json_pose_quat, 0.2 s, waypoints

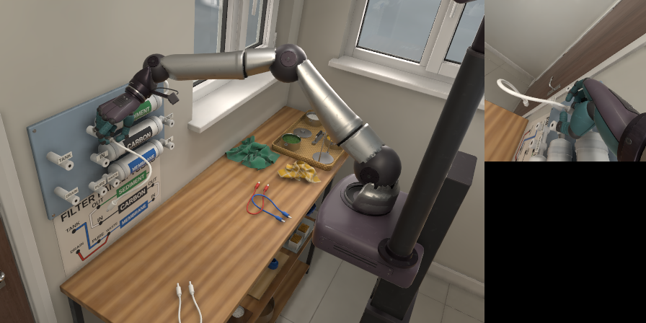R 692 293 495, 16 25 -96, 5 96 26, 13, tips 17 27 106, 17 67 108, 6 44 74, -10 41 66, -21 39 60. Camera -39 939 1108, 38 -73 -57, -85 -51 9
{"arm": {"position": [0.692, 0.293, 0.495], "rotation": [0.075, 0.037, 0.988, 0.129], "gripper": 0.013, "thumb": [0.017, 0.027, 0.106], "index": [0.017, 0.067, 0.108], "middle": [0.006, 0.044, 0.074], "ring": [-0.010, 0.041, 0.066], "little": [-0.021, 0.039, 0.060]}}

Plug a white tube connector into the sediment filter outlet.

{"arm": {"rotation": [0.075, 0.031, 0.988, 0.130], "gripper": 0.006, "thumb": [0.017, 0.032, 0.106], "index": [0.017, 0.062, 0.108], "little": [-0.021, 0.039, 0.059]}}
